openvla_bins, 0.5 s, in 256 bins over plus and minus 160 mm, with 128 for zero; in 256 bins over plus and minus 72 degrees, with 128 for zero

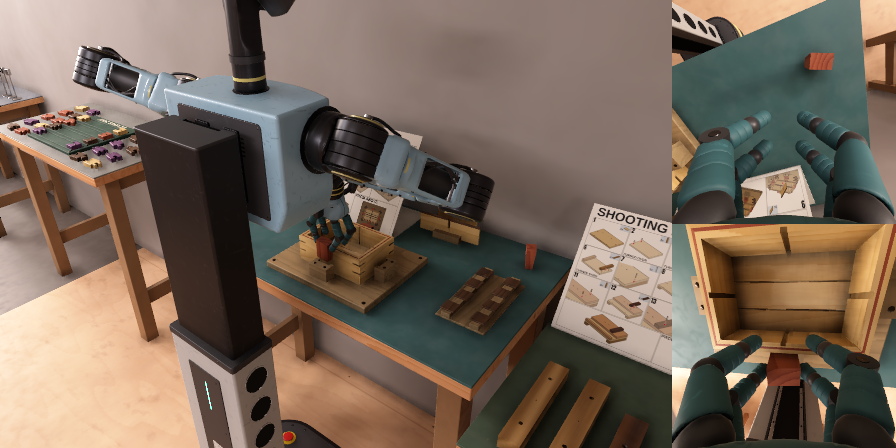R -14 36 1306, -2 79 61, 76 41 -50, 44, tips 19 -30 131, 19 30 131, -19 23 133, -19 -24 133. L -321 -130 1553, 4 87 48, -50 -41 77, 26, tips 19 21 131, 19 -21 131, -19 -21 131, -19 21 131. Base. Camera 781, -4 -87 -49

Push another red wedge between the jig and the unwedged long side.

131 136 130 127 129 127 100 128 128 128 128 128 128 128 128 128 128 128 128 128 128 128 128 128 128 60 128 128 128 128 128 128 128 128 128 128 128 128 128 128 128
